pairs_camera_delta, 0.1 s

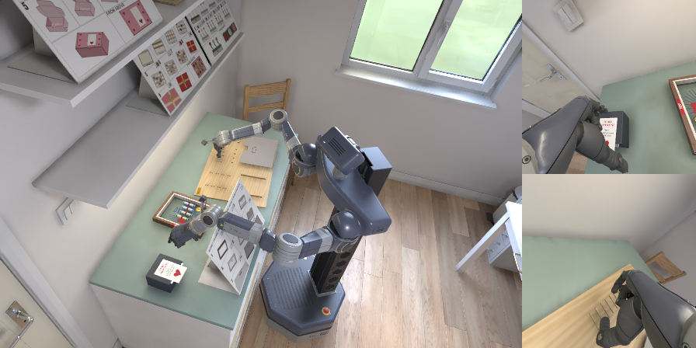R -260 -124 2020, -10 69 72, -30 -71 64, 30, tips 16 15 107, 16 77 107, 7 43 75, -10 40 66, -21 39 59. L -320 270 1418, -13 60 79, 98 -5 20, 64, tips 15 7 125, 15 -101 125, 6 -44 74, -9 -40 66, -21 -40 60. Base. Camera 1422, 9 -70 -70

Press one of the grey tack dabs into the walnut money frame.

R: position x=+10 y=-23 z=+29 rotation rx=-0.1 ry=+3.8 rz=+4.0 grip=-6 thumb thumb_x=+0 thumb_y=+5 thumb_z=-1 index index_x=+1 index_y=-5 index_z=+0 middle middle_x=+0 middle_y=+0 middle_z=+0 ring ring_x=-1 ring_y=+0 ring_z=+1 little little_x=-1 little_y=+0 little_z=+0 | L: position x=+0 y=+0 z=+0 grip=-1 thumb thumb_x=+1 thumb_y=+0 thumb_z=+0 index index_x=+0 index_y=+0 index_z=+0 middle middle_x=+0 middle_y=+0 middle_z=+0 little little_x=+0 little_y=+0 little_z=+0 | base forward=+0 left=+0 turn_left=+0.0
